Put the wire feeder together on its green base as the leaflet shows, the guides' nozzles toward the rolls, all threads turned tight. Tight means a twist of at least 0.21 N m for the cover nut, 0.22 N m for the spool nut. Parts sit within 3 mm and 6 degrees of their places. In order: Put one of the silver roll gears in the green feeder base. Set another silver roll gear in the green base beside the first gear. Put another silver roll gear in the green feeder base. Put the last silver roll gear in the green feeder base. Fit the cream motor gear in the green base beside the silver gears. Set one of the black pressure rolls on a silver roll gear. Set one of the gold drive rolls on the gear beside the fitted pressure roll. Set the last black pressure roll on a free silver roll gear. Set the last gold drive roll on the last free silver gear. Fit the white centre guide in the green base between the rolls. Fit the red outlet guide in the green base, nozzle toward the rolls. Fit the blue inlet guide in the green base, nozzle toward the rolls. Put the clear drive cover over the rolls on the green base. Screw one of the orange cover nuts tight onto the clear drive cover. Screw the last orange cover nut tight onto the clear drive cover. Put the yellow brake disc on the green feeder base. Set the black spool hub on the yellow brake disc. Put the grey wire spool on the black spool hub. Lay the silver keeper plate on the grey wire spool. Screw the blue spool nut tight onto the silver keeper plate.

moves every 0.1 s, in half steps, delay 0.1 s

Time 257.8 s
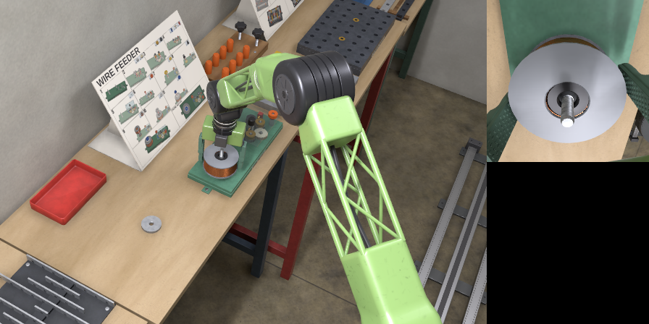C547 R514829554500600500598500481104e550689474

R498464500
R498440498
R493430491500500498460
R474450473
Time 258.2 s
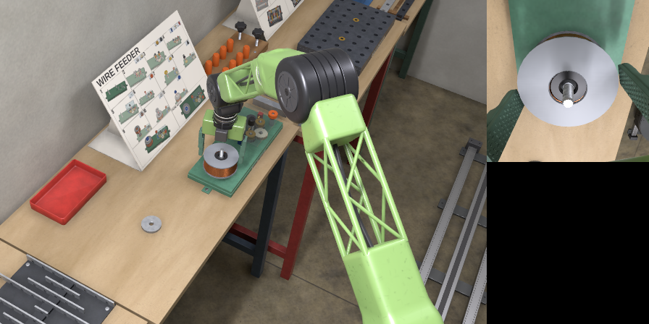C547 R514821554500600500598500481104e551685472

R454484451500498500500
R438510436
R431518425
R427528421
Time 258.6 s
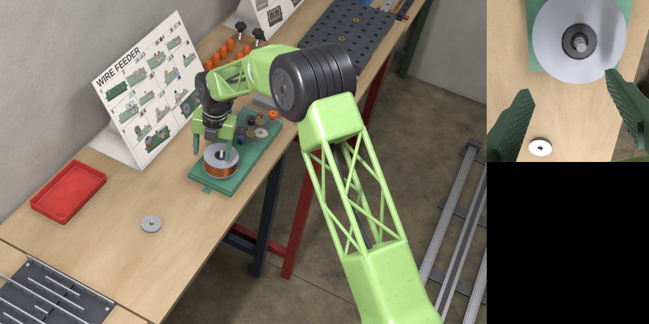C547 R505816544500600500598500482068e546679465

R427534423
R429534425
R429534425500498500500
R429536425
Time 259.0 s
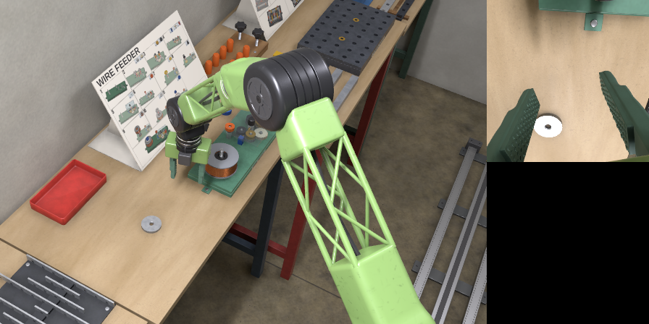C547 R490822527500600500598500482064e534678457

R429538425
R435540429
R444542438498498502500
R464542460
